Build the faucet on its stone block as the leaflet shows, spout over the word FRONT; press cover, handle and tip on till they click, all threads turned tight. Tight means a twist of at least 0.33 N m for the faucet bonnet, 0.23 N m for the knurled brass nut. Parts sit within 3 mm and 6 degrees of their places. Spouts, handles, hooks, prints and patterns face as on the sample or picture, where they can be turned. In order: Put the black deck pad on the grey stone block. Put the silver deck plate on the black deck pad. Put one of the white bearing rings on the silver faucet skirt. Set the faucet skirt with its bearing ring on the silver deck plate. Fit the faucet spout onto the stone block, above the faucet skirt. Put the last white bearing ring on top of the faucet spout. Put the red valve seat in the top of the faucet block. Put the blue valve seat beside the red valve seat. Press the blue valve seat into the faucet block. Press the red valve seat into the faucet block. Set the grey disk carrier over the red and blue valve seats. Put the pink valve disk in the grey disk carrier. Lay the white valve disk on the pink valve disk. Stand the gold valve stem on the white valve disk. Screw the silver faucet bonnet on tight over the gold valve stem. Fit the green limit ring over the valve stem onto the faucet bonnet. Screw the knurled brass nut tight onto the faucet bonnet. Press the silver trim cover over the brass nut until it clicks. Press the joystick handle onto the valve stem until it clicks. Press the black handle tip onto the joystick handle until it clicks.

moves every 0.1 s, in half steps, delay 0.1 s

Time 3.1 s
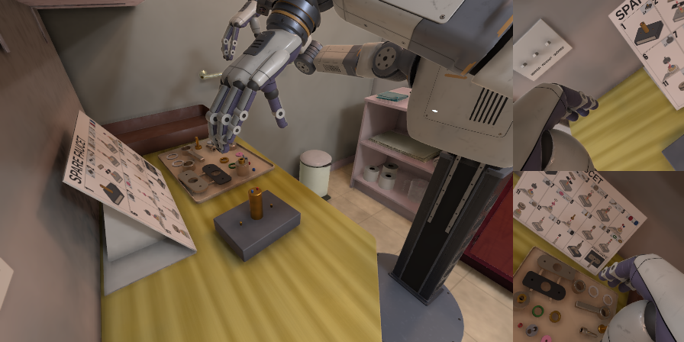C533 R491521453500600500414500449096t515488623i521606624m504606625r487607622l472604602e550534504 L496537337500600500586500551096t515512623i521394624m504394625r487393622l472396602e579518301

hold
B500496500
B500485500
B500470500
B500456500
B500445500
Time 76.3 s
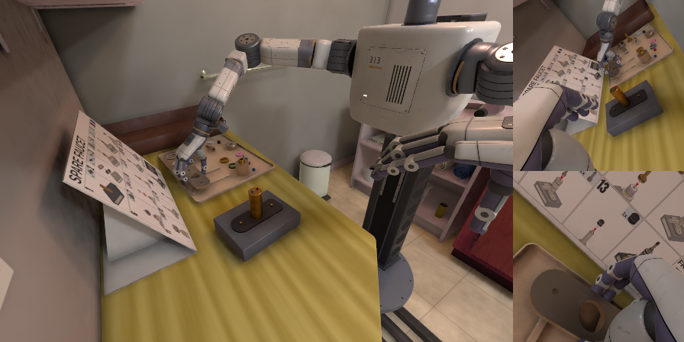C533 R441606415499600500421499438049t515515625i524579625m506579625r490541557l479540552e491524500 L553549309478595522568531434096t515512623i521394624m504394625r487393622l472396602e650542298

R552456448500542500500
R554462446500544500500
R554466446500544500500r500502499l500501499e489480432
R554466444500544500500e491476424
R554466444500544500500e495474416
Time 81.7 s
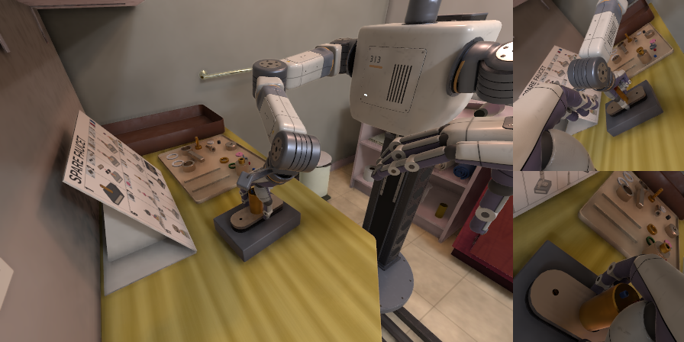C533 R495600362500600500438500578049t514516624i523579626m506579625r490543556l478542551e507536422 L553549309478595522568531434096t515512623i521394624m504394625r487393622l472396602e650542298

R500506500
R502506500
R500506500
R500504500t502522496
hold
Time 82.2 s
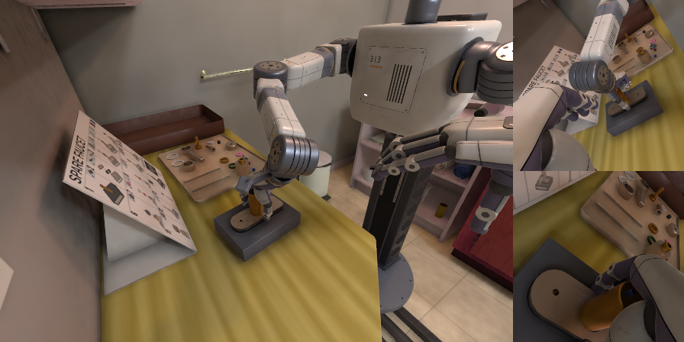C533 R495601362501600501438500578049t514516624i523579626m506579625r490543556l478542551e507537422 L553549309478595522568531434096t515512623i521394624m504394625r487393622l472396602e650542298

hold
R500500500t502517497i499491499m500491498
Rt500506500i500497500m500497500
Rt500499500i500501500m500501500
Rt500497500i500503500m500503500
Rt500496500i500505500m500505500
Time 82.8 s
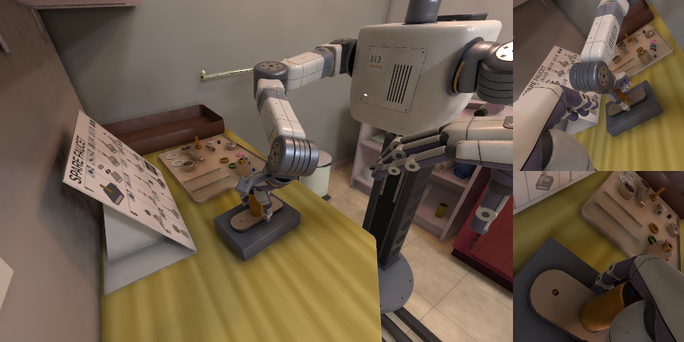C533 R495602362501600501438500578051t514514625i523580626m506580626r490543556l478542551e507537422 L553549309478595522568531434096t515512623i521394624m504394625r487393622l472396602e650542298

Rt500494500i500506500m500506500r500498504l500498504
Rt501496500i500502500m500503500l500499503
Rr500498507l501498505
Rt501500500m500499500r500500504l501500503
Rr500500504l500500503
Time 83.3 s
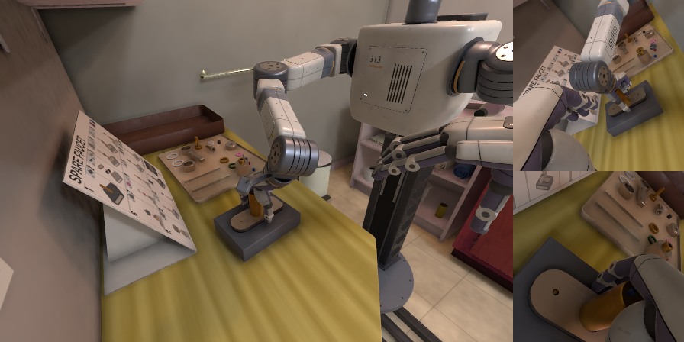C533 R495602362501600501438500578062t515508624i523585626m506586626r490541560l478540555e507537422 L553549309478595522568531434096t515512623i521394624m504394625r487393622l472396602e650542298

R500494500l500500502
R500472500r500500502
R500442500l500500501
R500410500500496500500r500499501l500500501
R500388502500492500500r500499501e492426508
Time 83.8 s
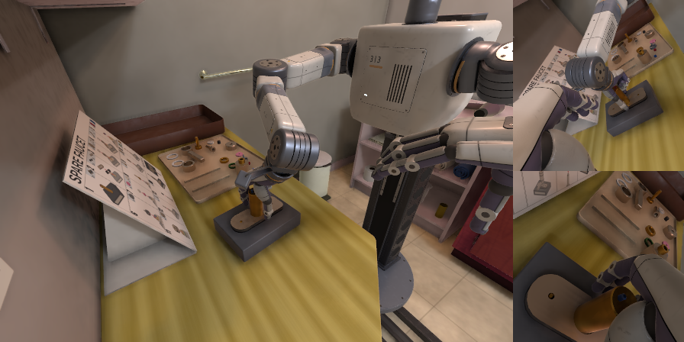C533 R495597362501600501438500578062t515508624i523585626m506585626r490541565l478540558e507535422 L553549309478595522568531434096t515512623i521394624m504394625r487393622l472396602e650542298

R490380510500488500500e489410520
R483388519500486500500l501499501e487408531
R485428517500488500500e491438524
Re497472512
hold
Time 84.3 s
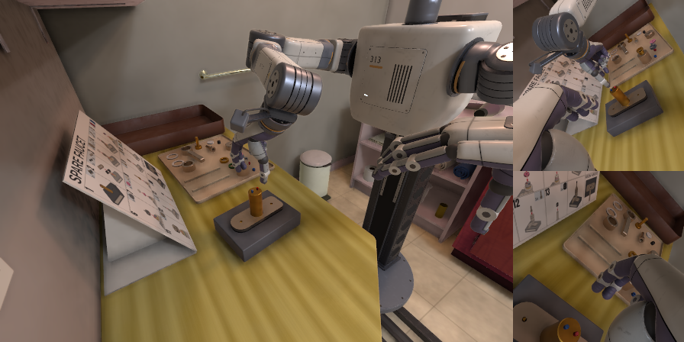C533 R492572364500600500431500572062t515508624i523585626m506585626r490540566l479539560e504517427 L553549309477595522568531434096t515512623i521394624m504394625r487393622l472396602e650542298

R500500498
hold
hold
hold
Rt500498500i499503500m500495498
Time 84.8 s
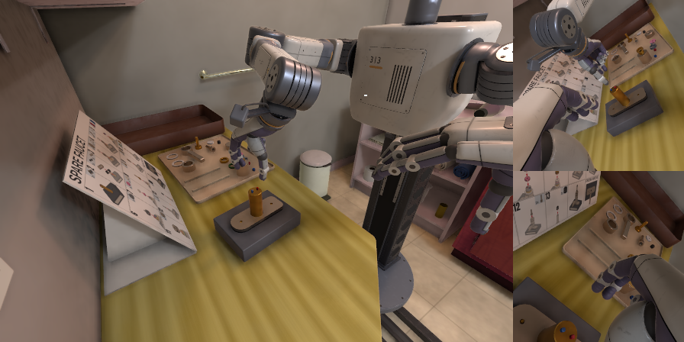C533 R492571364500600501430500572062t515508624i523585626m506585626r490540566l479539560e504516427 L553549309477595522568531434096t515512623i521394624m504394625r487393622l472396602e650542298

Rt500492501i497510501m499481489
Rt500485500i494517499m499463470
Rt500483499i494516498m500467457
Rt500488498i495510498m501482463
hold
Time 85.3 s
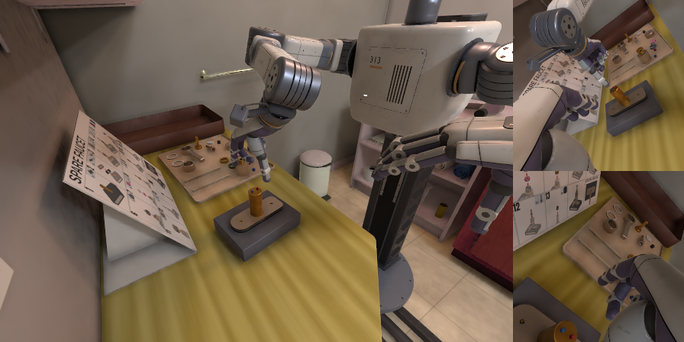C533 R492571364500600501430500572066t515494625i518602625m505548595r490540566l479539560e504516427 L553549309478595522568531434096t515512623i521394624m504394625r487393622l472396602e650542298

hold
hold
R481508519500496500500t500505501i500495501e487492523
R462518542500492500500t500511501i500488501m500500499e472490545
R437526569500486500500t500514501i500488501
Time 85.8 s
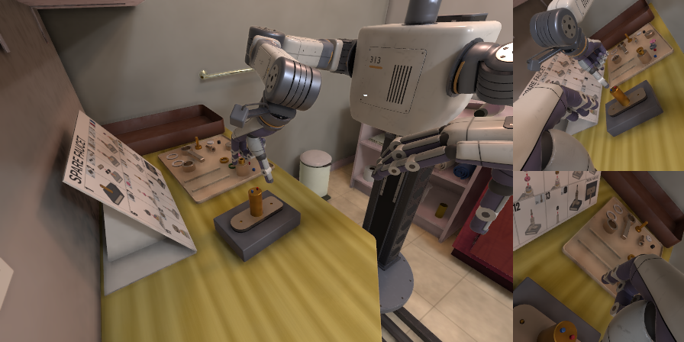C533 R492572365500600501430500571069t515489623i515602625m506544575r490540566l479539560e504516428 L553549309477595522568531434096t515512623i521394624m504394625r487393622l472396602e650542298

R425534585500482500500t500512497i500492498
R418538591500482500500t500510492i500492489
R420538591500482500500t500512484i500489483e458508602
R420536589500480500500t501510494i500494498e466504603
R420536589500480500500t500500498i500500497e472506603
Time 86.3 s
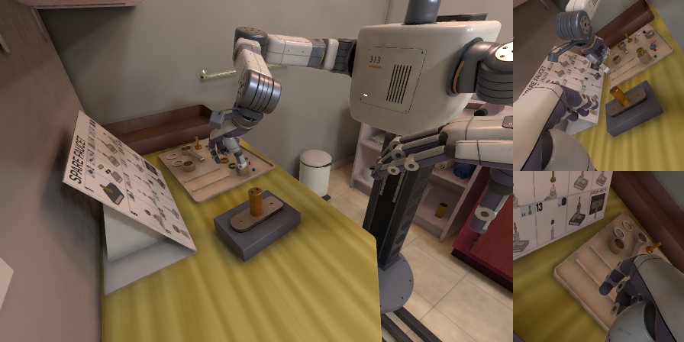C533 R475580384500600501421500561037t516511616i515581616m506544574r490540566l479539560e493517449 L553549309477595522568531434096t515512623i521394624m504394625r487393622l472396602e650542298

R418538592500480500500t500500496i500499496e478512601
R418538591500482500500t500504496i501495496m500500499r500500499l500500499e484514599
R420538591500482500500t499501496i500499495m500499500r500501500l500501500e490516596
R420536589500482500500t500501501i500498499l500500499e496514592
R420536589500480500500t500506500i500494498m500500497r500501498l500500498e502512590
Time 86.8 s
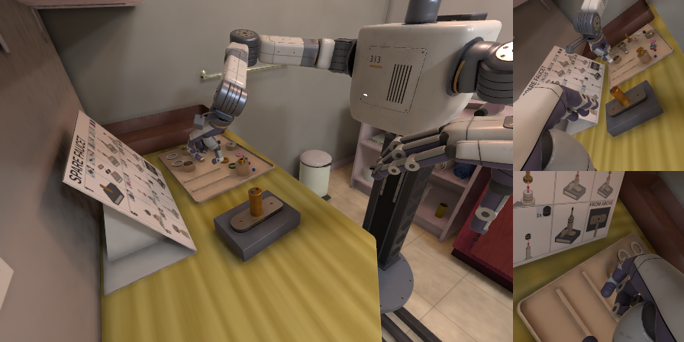C533 R455588405500600501412500548029t516516610i516577611m506544574r490540565l479539559e488519473 L553549309477595522568531434096t515512623i521394624m504394625r487393622l472396602e650542298

R418536590500480500500t500500501i500500499m500501500r500499500l500499500e503518582
R418536591498480500500t500503499i500497498m500500499r500500499l500500499e507516580
R418538591498482500500t500496497i499505499m500500502r500500501l500500502
R418538591500482502500i500504499r500500501
R420538589500482502500
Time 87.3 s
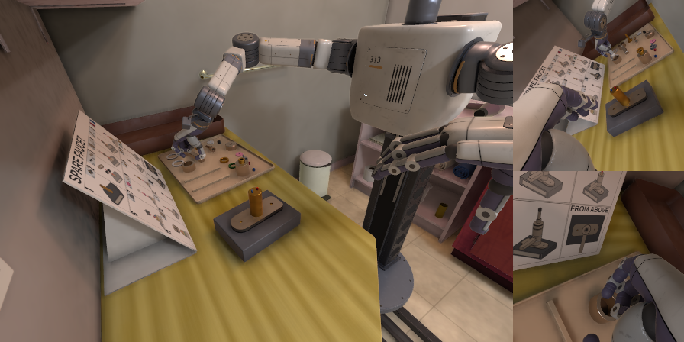C533 R436597427501600500406501533026t515518609i516575608m506544573r490540565l478539558e489523492 L553549309477595522568531434096t515512623i521394624m504394625r487393622l472396602e650542298

R420538589500480502500i500501500e512520550
R423540585500482500500e512518540
R439540569500486500500e507520524
R458540548500490500500e502520510
R479526523
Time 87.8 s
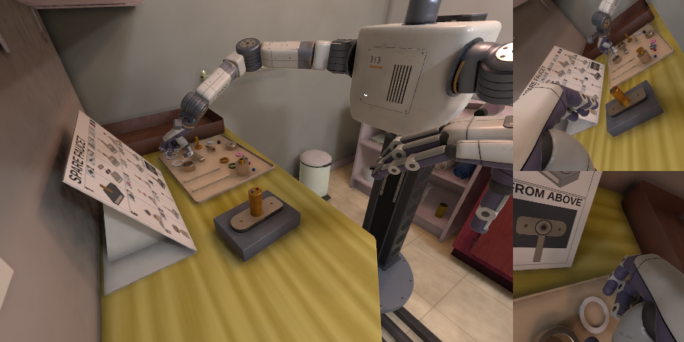C533 R418607447501600501402501519031t515515607i516579608m506544574r490540566l478539560e491529503 L553549309477595522568531434096t515512623i521394624m504394625r487393622l472396602e650542298

hold
hold
hold
R500500500
R500504500
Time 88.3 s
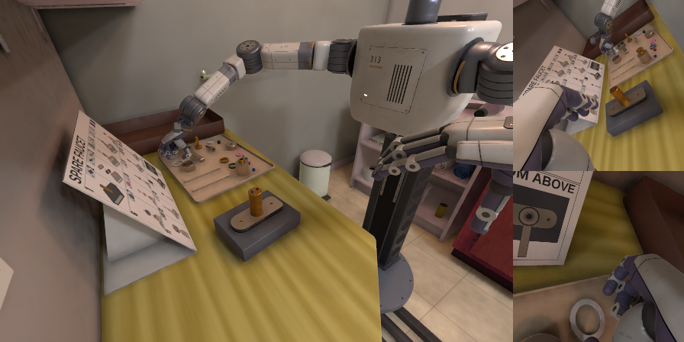C533 R415610450501600501401500516031t515515607i516579608m506544574r490540566l478539560e491530503 L553549309477595522568531434096t515512623i521394624m504394625r487393622l472396602e650542298

R500508500
R500512500498498502500
R500512500
R500512500
R500512500
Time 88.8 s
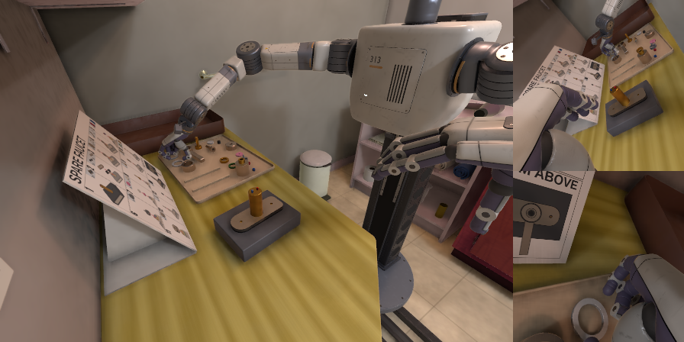C533 R415612450500600500401500515031t515515607i516579608m506544574r490540566l478539560e491531503 L553549309478595522568531434096t515512623i521394624m504394625r487393622l472396602e650542298

R500514500
R500514500
R500514500
R500512500
R500510500
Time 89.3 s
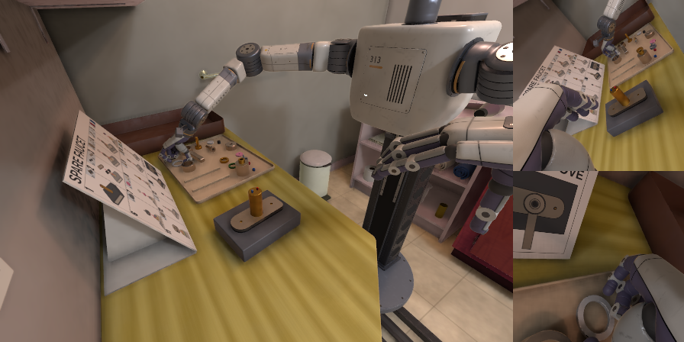C533 R415615450500600500401500516031t515515607i516579608m506544574r490540566l478539560e491533502 L553549309478595522568531434096t515512623i521394624m504394625r487393622l472396602e650542298

hold
hold
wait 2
Rt501505499i500495499
hold
hold
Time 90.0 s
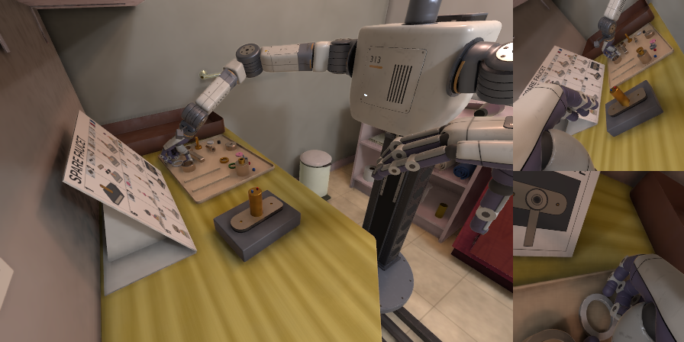C533 R415616450500600500401500516028t516517607i516576608m506544574r490540566l478539560e491533502 L553549309477595522568531434096t515512623i521394624m504394625r487393622l472396602e650542298

Rt500501500i500499500
Rt500503499i500497499m500500499r500500499l501500498
Rt500504499i500496499m500500497r500500497l501500497
Ri501496499
Rm500500497r500500497l500500497
Rm500500497r500500497
Rm500500497r500501498l500501498
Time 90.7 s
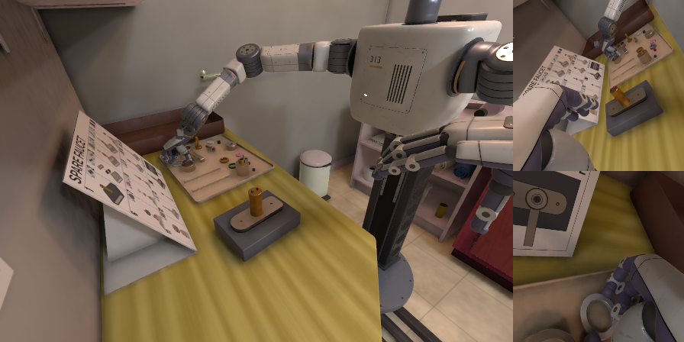C533 R415616450500600500401500516026t516519607i517575607m506544571r490540563l479539557e491533502 L553549309477595522568531434096t515512623i521394624m504394625r487393622l472396602e650542298

Ri500496499r500501498
hold
R500494500
R500482500
R504458498498498500500
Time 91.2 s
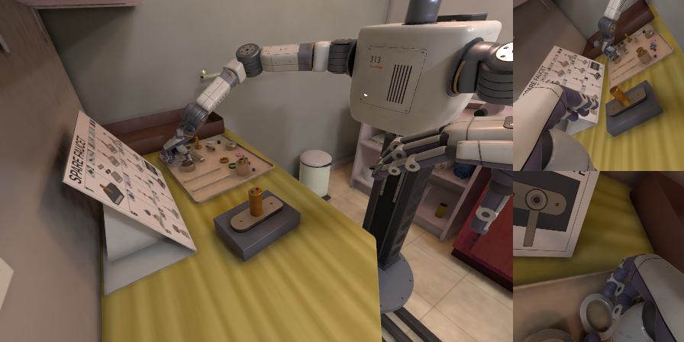C533 R415615450500600500401500516026t516519607i516575607m506544568r490541560l479540555e491533502 L553549309478595522568531434096t515512623i521394624m504394625r487393622l472396602e650542298

R512432492496492500500t501505499i501495499m500500498r499501499l500501499
R537434470494484502500e513466533
R568460447492476502500t501506499i501494499m500500497r500501498l500501498
R576500443492476500500
R558524456494482500500t500507498i501493498m500501498r500501498l500501498
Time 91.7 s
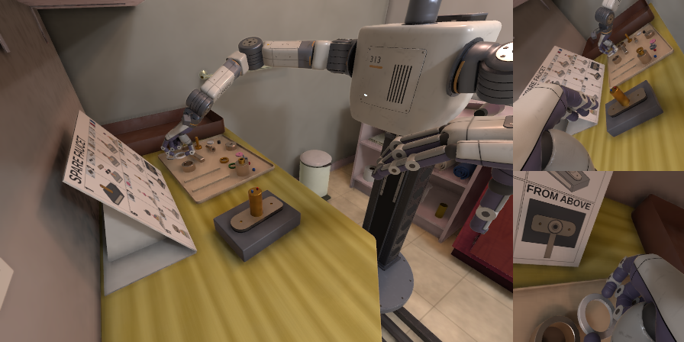C533 R423604443498600496400499504026t517519607i517575608m506544565r490542558l478541553e493528508 L553549309477595522568531434096t515512623i521394624m504394625r487393622l472396602e650542298

R531528477496490500500
R512518490
hold
hold
Rm500500499r500501499
hold
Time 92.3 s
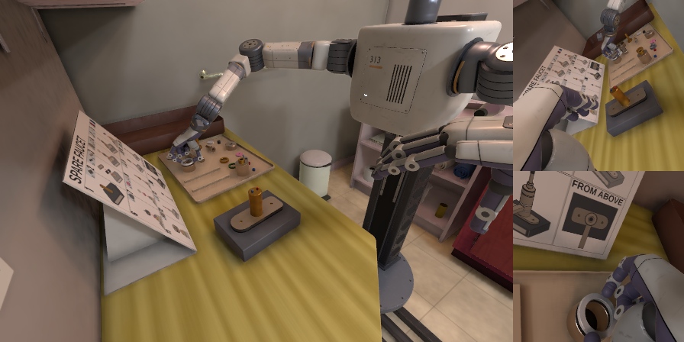C533 R429608439499600493400498498026t517519607i517575608m506545564r490543557l478542552e494529510 L553549309477595522568531434096t515512623i521394624m504394625r487393622l472396602e650542298

R500502500502500502500
R502504502502500506500
R502508502
R502508502
R500506500
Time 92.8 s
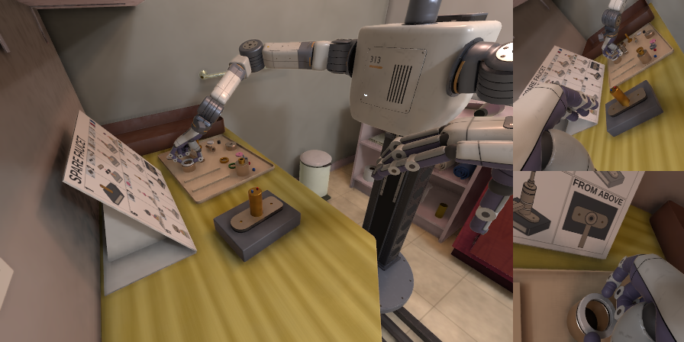C533 R429609439496600494400496498026t517519607i517575608m506545563r490543556l478542551e494530510 L553549309477595522568531434096t515512623i521394624m504394625r487393622l472396602e650542298

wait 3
Rt499504499i500495498
Rt500501500i500499500
R500498500t499498500i500502500
Rt499497501i500504500
Rt500497501
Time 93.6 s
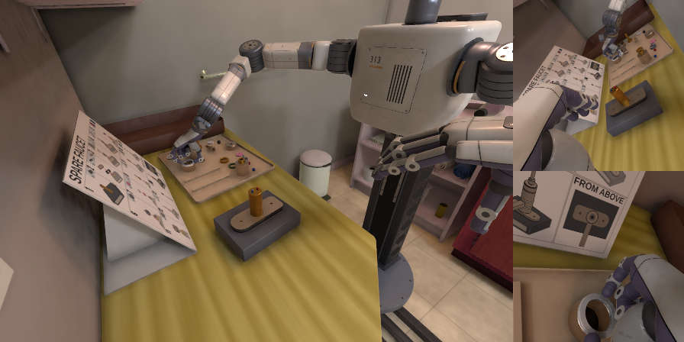C533 R429609439496600494400496498028t516518607i516576608m506545563r490543556l478542551e494530510 L553549309478595522568531434096t515512623i521394624m504394625r487393622l472396602e650542298

Rm500499505r500499502l500499501
Rt500499500m500500506r500497504l501497503
Rm500500506r500496505l500499503
Rm500500506r500499506l501499505
Rm500499505r500500504
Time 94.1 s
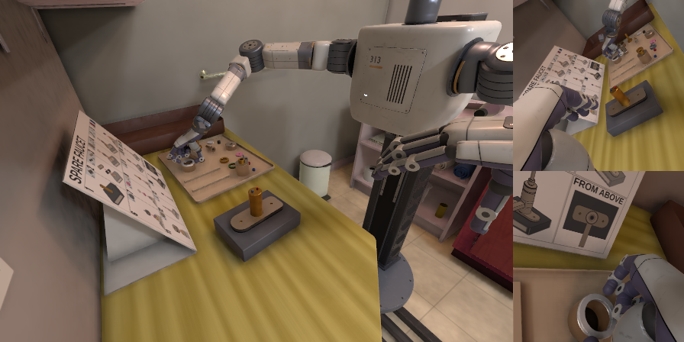C533 R429609439496600494400496498031t516516608i516579608m506544570r490540561l478540554e494530510 L553549309478595522568531434096t515512623i521394624m504394625r487393622l472396602e650542298

R500492500r500501503l501499504
R498470500504500498500r500500502l500500502
R498450498508500496500r500500502
R496452496510502494500l500500501e498472490
R498470496510502494500e495474484
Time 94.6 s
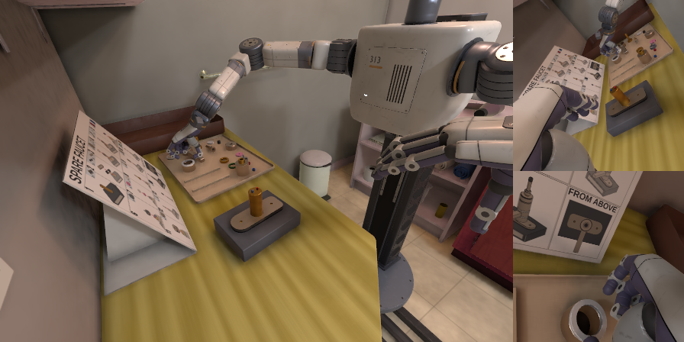C533 R429602439498600498400498498031t516515608i516579608m506543574r490540566l479540559e494527509 L553549309477595522568531434096t515512623i521394624m504394625r487393622l472396602e650542298

R498488498e495484486
Re498496494
hold
hold
hold
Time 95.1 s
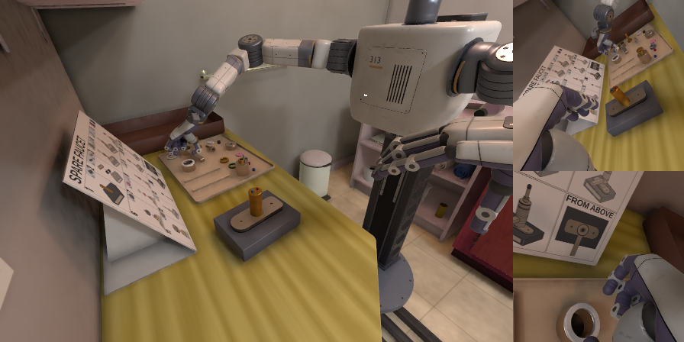C533 R429601439500600500400500499031t516515608i516579608m506543574r490540566l479539560e493525507 L553549309478595522568531434096t515512623i521394624m504394625r487393622l472396602e650542298

Rt500499502i500501503m500500502
Rt501494509i500508512m499502516
Rt502485515i502518516m499515537
Rt498477513i505522511m500547546
Rt500480506i506515504m501558532
Rt499488500i503504501m501538513
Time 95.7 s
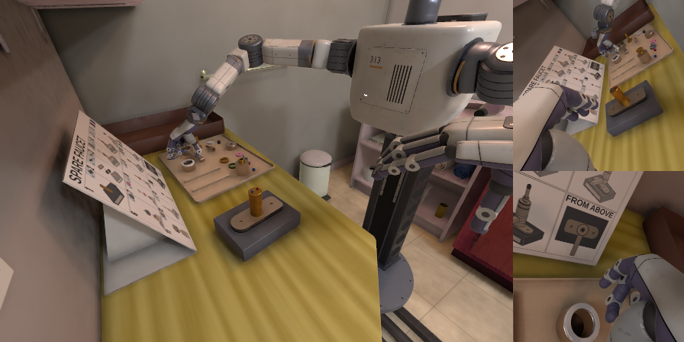C533 R429601439500600500400500499078t516495624i519602624m505573621r490540566l479539560e493525508 L553549309478595522568531434096t515512623i521394624m504394625r487393622l472396602e650542298

Rt499496499i503502500m501522501
hold
Rt499502501i502498501m500500499
R500504500t500511501i501488501m500489499
R500512502t500512501
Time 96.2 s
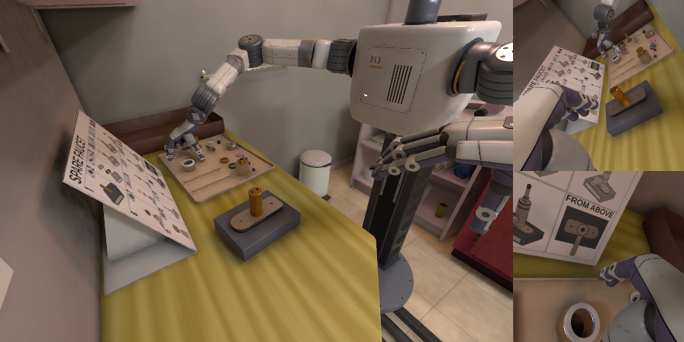C533 R429601439500600500400500499096t515489623i523604625m506605626r490540566l479539560e493525508 L553549309478595522568531434096t515512623i521394624m504394625r487393622l472396602e650542298

R500520502t500512501i500490500m500488500
R500522500i500491499m500488500
R500524500i500490499m500489500
R500524500t500502498i500497500m500495500
R500520502t500507499i500497500m500498500
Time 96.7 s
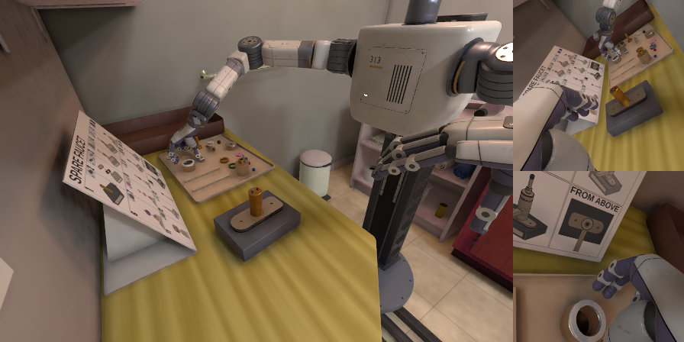C533 R429605439500600500400500499065t515504625i524584625m506584625r490540566l479539560e493528507 L553549309478595522568531434096t515512623i521394624m504394625r487393622l472396602e650542298

R500516500t500499500i500497500m500498500
R500512500t500499500i500499500m500499500
R500510500t500502500i500499500m500499500
R500506500t500509500i500498500m500498500r500500499l500500499
Rt500500499i500499500m500501500l501500500
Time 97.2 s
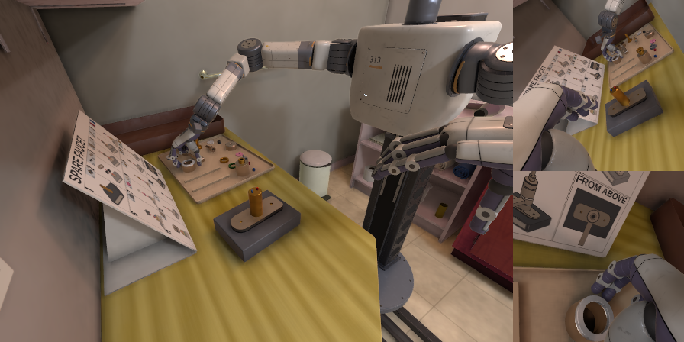C533 R429609439500600500400500499061t515506625i524583625m506582625r490540566l479539560e493529506 L553549309478595522568531434096t515512623i521394624m504394625r487393622l472396602e650542298

Rt500501500m501500500r500499500
Rt500501500i500501500m500501500r500500501
Rt500502500
Rt500508500i500492500m500492500
Rt500512500i500489500m500489500
Rt500502500i500499500m500499500
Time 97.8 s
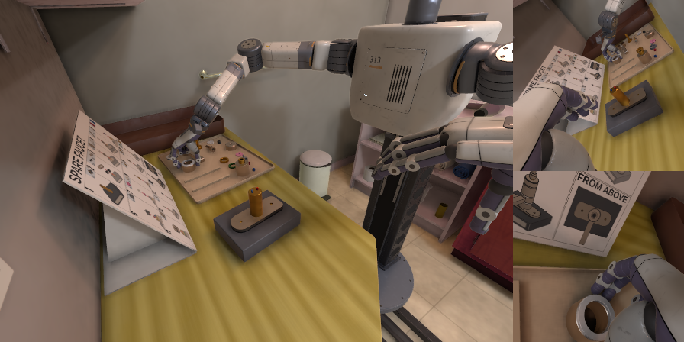C533 R429609439500600500400500499053t515512624i524580625m506580625r490540566l479539560e493529506 L553549309478595522568531434096t515512623i521394624m504394625r487393622l472396602e650542298

Rt500507499i500498500m500498499r500500498l500500499
Rt501516497i499494499m500494498r500500497l500500497
Rt502522495i499490498m500490497r500500497
Rr500500497l500500497
Rt501521495i499489498m499488497r500500497
Rr500500497l500500498
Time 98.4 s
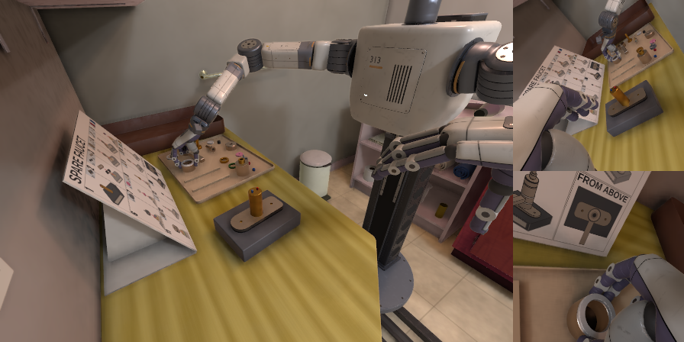C533 R429609439500600500400500499041t515519624i524575625m507575625r490540563l479539557e493529506 L553549309478595522568531434096t515512623i521394624m504394625r487393622l472396602e650542298

Rr500500497l501501498
Rm500489497r500500497l501501498
R500498500
R502484498r500501498l500500498
R504466496
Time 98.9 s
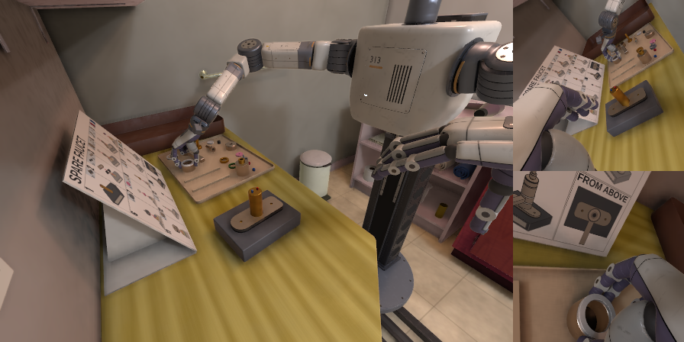C533 R429609439500600500400500499041t515519624i524574625m506575625r491540559l479540553e493529506 L553549309478595522568531434096t515512623i521394624m504394625r487393622l472396602e650542298

R521450475
R544446446r499501499l500501499e495472482
R565448421e491472468
R572454411500502500500e486476453
R576460409r500501499l500501499e486478445
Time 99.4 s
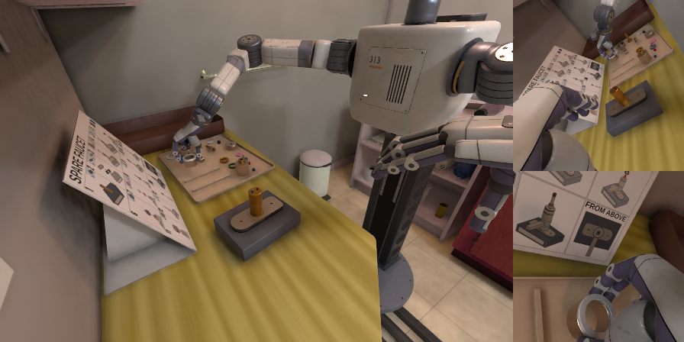C533 R436599431500600500400500499041t515519624i524574625m506575625r490541557l479541551e492524504 L553549309478595522568531434096t515512623i521394624m504394625r487393622l472396602e650542298

R576462409e485478435
R576462411e487478430
R576460411500502498500e491474426
R576460409
R578460409
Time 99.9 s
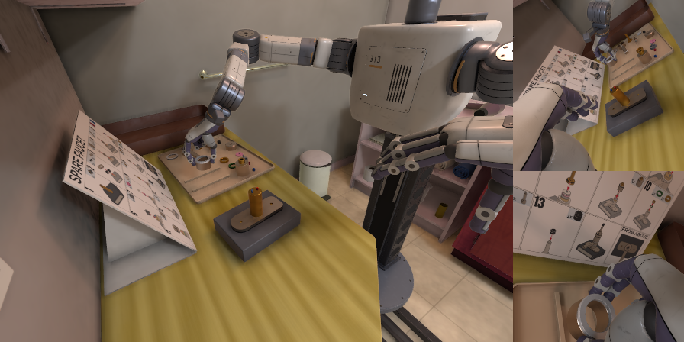C533 R454590409500600500400500500041t515519624i524574625m506575625r490542556l478542551e489519489 L553549309478595522568531434096t515512623i521394624m504394625r487393622l472396602e650542298

R576460409500502500500
R576462411e504476410
R576462411e510474405
R576460409e516474403
R576460409e522480401
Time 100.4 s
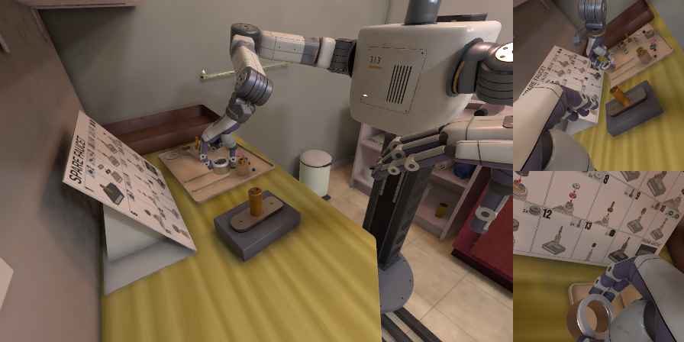C533 R474580385500600500400500502041t515519624i524574625m506575625r490542556l478542551e490513464 L553549309478595522568531434096t515512623i521394624m504394625r487393622l472396602e650542298

R576460409500502500500e526482405
R576468411e532488401
R574480413e536496402
R555506434e529506425
R529534465e514520457
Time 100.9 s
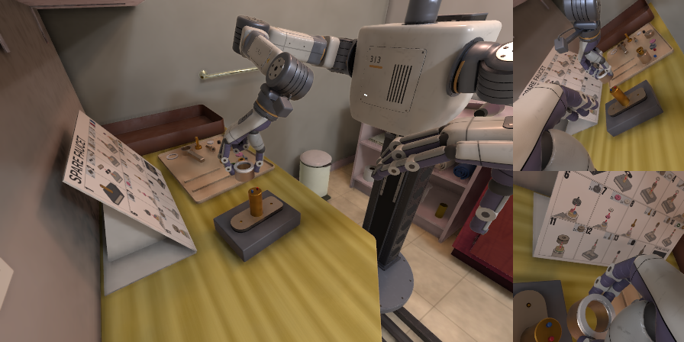C533 R490573366500600500400500503041t515519624i524574625m506575625r490542556l478542551e496510445 L553549309478595522568531434096t515512623i521394624m504394625r487393622l472396602e650542298

R508540492e503520482
hold
R498504504
R500500502
hold
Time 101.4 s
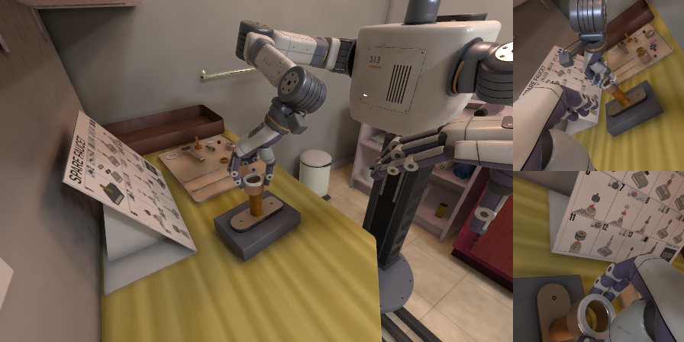C533 R494578362500600500400500503041t515519624i524574625m506575625r490542556l478542551e498513440 L552549309478595522568531434096t515512623i521394624m504394625r487393622l472396602e650542298

hold
R502500498500502500500
hold
R504502498
R502504498
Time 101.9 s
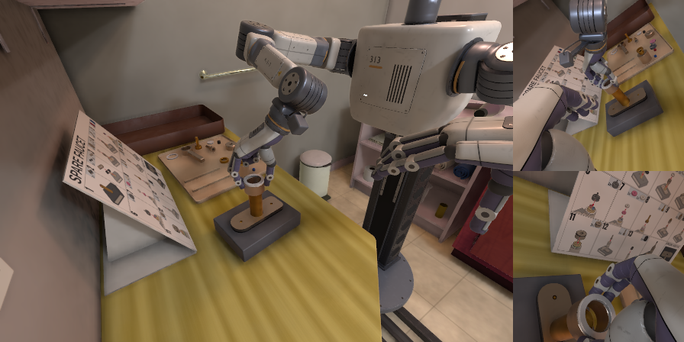C533 R494579362500600500400500504041t515519624i524574625m506575625r490542556l478542551e498513439 L553549309478595522568531434096t515512623i521394624m504394625r487393622l472396602e650542298

R500506498
R500508500
R500508500
R502508500
R500504500
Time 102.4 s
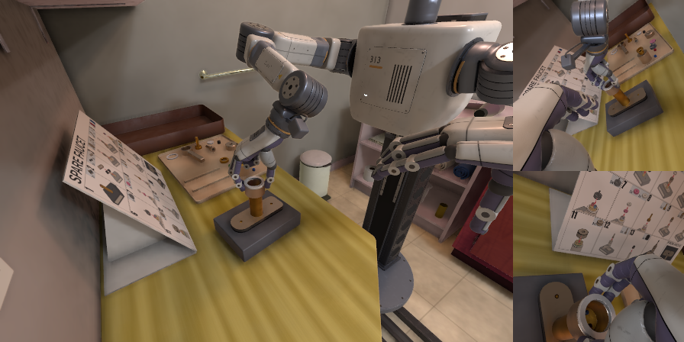C533 R494581361500600500400500504041t515519624i524574625m506575625r490542556l478542551e498515439 L553549309478595522568531434096t515512623i521394624m504394625r487393622l472396602e650542298

hold
hold
hold
R500520500
R502544500498500500500
R502564502t500521495r500501500
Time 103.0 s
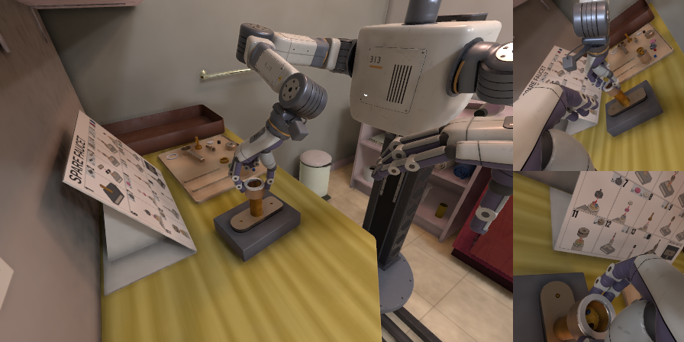C533 R494582361500600500400500504041t515519624i524574625m506575625r490542556l478542551e498515439 L553549309478595522568531434096t515512623i521394624m504394625r487393622l472396602e650542298

R500564502
R500554502e500524494
R500538500
R500520500
R500508500
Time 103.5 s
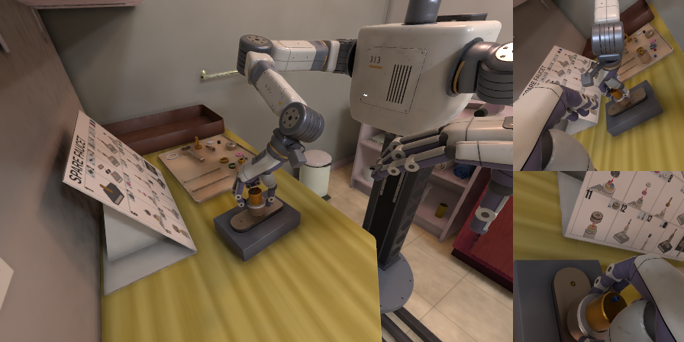C533 R494595361500600499400500503041t514519624i524574625m506575625r490543556l478542551e497522437 L553549309478595522568531434096t515512623i521394624m504394625r487393622l472396602e650542298

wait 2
R500500500t500511498i499495499m500494499
Rt500499500i500499500m500499500
Rt500498500i500502500m500502500
Rt500497500i500504500m500504500
Rt500494500i500507500m500507500r500499502l500499501
Rr500500504l501497503
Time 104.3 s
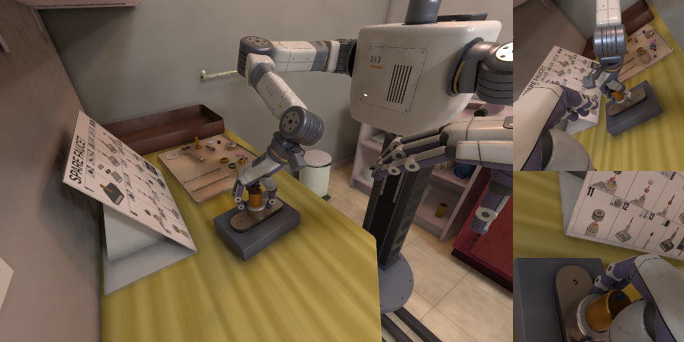C533 R494596361500600499400500504046t514516624i524577625m506577625r490543556l478542551e497523437 L553549309478595522568531434096t515512623i521394624m504394625r487393622l472396602e650542298

Rt501496500m500503500r500499503l500499504
Rt501499500r500498506l500499503
Rl500499506
Rr499500503
R500484500r500500502
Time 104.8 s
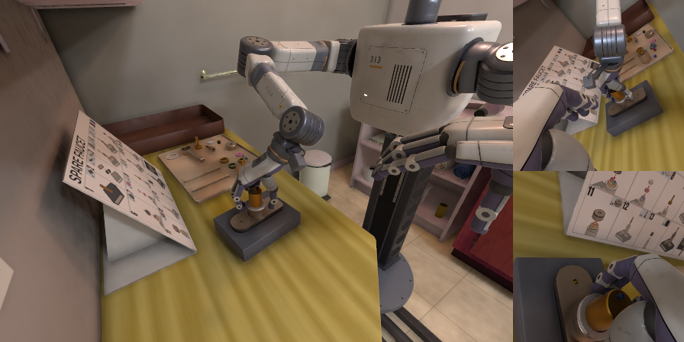C533 R494596361500600499400500504056t515511624i524582625m506582625r490540563l478539556e497523437 L553549309478595522568531434096t515512623i521394624m504394625r487393622l472396602e650542298

R500456500r500500502
R492428510500508502500
R479412531500520502500e495452526
R462420558500530500500e488452547
R443444582500536500500e481464563
